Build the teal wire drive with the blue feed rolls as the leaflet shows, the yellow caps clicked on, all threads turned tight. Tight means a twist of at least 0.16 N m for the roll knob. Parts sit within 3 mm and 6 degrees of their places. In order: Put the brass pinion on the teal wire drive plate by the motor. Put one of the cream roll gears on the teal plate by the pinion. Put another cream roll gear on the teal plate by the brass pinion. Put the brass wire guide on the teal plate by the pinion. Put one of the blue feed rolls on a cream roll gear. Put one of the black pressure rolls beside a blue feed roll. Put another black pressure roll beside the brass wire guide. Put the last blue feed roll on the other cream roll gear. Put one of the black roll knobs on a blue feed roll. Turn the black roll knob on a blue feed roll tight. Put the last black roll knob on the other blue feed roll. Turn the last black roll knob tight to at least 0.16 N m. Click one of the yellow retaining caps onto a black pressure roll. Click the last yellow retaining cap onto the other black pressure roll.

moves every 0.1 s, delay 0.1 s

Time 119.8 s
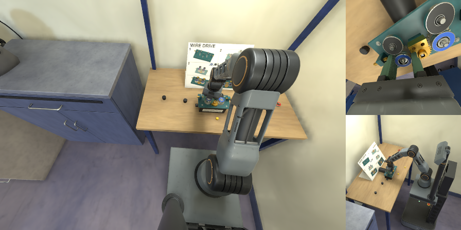C559 R555657372500600501592500460036e549549309 E505560

hold
hold
R500501500500500500510
R500501500500500500505
hold
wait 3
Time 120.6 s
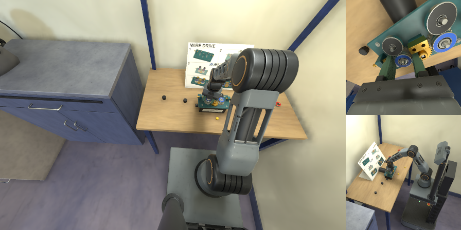C559 R555658372500600501592500460041e549549310 E505560

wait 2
R501490500
R500482500
R497481500500495500500
R494485502500490500503
R487489506500486500500
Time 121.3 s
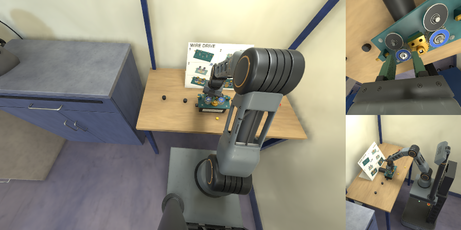C559 R555652372500600501593500463041e548547307 E505560

R478494509500484500500
R471497512500483500500
R467500514500482500500
R466504514499483500500
R466507514500483500500
